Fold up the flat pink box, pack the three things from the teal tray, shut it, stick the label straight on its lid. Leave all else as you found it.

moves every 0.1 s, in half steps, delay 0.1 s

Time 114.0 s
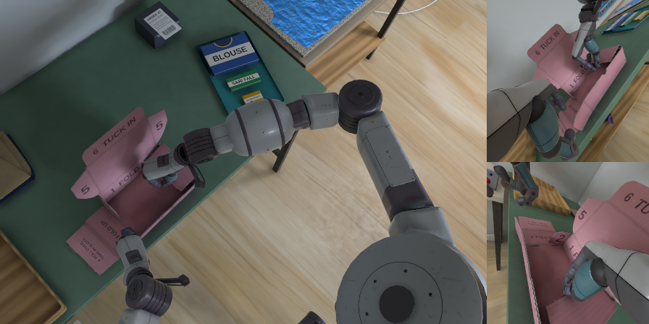C566 R480859380500600500400500496000t521548653i525567656m509554592e614783412 L463848322477597509536517408027t524475635i525410636m508446593e457796180

Rt502515494i503481493m500500497 L483490563482550528500t500499499i500502499m500500497e476484562
Rt501509497i502487496m500499496 L483490563483550530500t500504499i500503500m500500501e478484563
Rt500501499i500497499m500500496 L483492563482550528500t500499499m500500501
Rt500500499i500498499m500500496 L483490563482550528500t500496500
Ri500498499m500500496 L481492564482550528500
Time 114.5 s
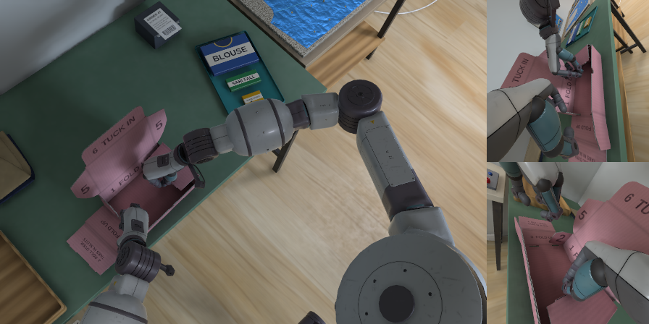C566 R480859380500600500400500496000t521549653i526564655m509554589e614784412 L458845340455589509486503401022t524473633i525416635m508446593e451792198

Rm500500496 L478498563482550528500t500496500
Rm500500498 L476506557484546527500t500499499i500503499m500500499
L474528543491532518500t500501500i500500501m500500501e495490542
Rm500500501 L470548525494516507500t500501500i500501500m500500501
L469558514499506503500t500499500i500499500
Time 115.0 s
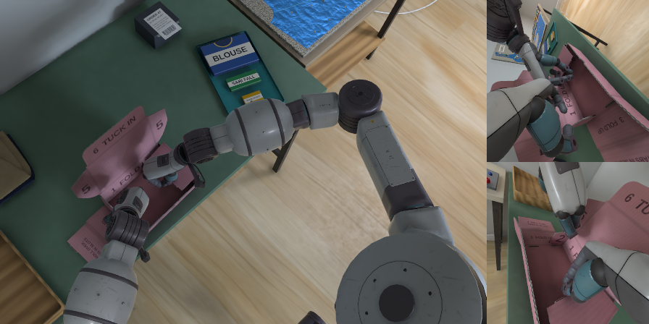C566 R480859380500600500400500496000t521548652i526565655m509554584e614783412 L451847356440578518449481416017t524469633i526418635m508446593e448788214

L473562508
L478558506i500499500
L486556504m500500499
L495550503
L499544498t500499500i500501500
